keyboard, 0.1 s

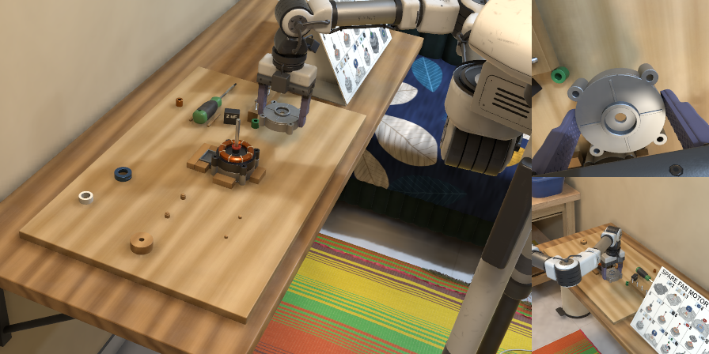R 109 806 1284, 0 100 0, 92 0 -38, 79. Base. Camera 898, 6 60 80, 100 -9 0

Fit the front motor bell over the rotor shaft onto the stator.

> a10 r21 s12 x10
